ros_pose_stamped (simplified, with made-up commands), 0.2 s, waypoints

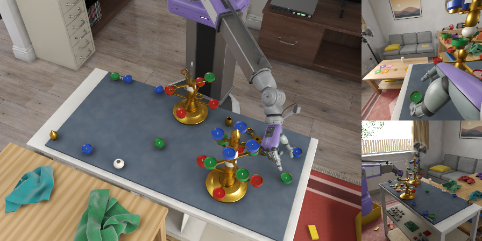R 610 701 99, 11 67 -73, 99 -16 0, 36, tips 15 10 122, 15 85 123, 6 36 86, -9 32 78, -18 32 70. Base. Camera 1427 774 1163, -56 -35 -76, -53 85 0
pose: {position: {x: 0.6097, y: 0.7013, z: 0.0988}, orientation: {x: -0.708, y: -0.604, z: -0.280, w: 0.238}}
gripper: {position: 0.0357}
thumb: {thumb_x: 0.0148, thumb_y: 0.0099, thumb_z: 0.1223}
index: {index_x: 0.0150, index_y: 0.0852, index_z: 0.1227}
middle: {middle_x: 0.0058, middle_y: 0.0360, middle_z: 0.0863}
ring: {ring_x: -0.0089, ring_y: 0.0317, ring_z: 0.0779}
little: {little_x: -0.0183, little_y: 0.0320, little_z: 0.0699}
base: {forward: 0.0000, left: 0.0000, turn_left: 0.000}

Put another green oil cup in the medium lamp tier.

pose: {position: {x: 0.6222, y: 0.7194, z: 0.0690}, orientation: {x: -0.688, y: -0.618, z: -0.284, w: 0.254}}
gripper: {position: 0.0356}
thumb: {thumb_x: 0.0148, thumb_y: 0.0095, thumb_z: 0.1223}
index: {index_x: 0.0148, index_y: 0.0853, index_z: 0.1232}
middle: {middle_x: 0.0063, middle_y: 0.0357, middle_z: 0.0856}
ring: {ring_x: -0.0081, ring_y: 0.0309, ring_z: 0.0761}
little: {little_x: -0.0179, little_y: 0.0322, little_z: 0.0703}
base: {forward: 0.0000, left: -0.0003, turn_left: 0.000}
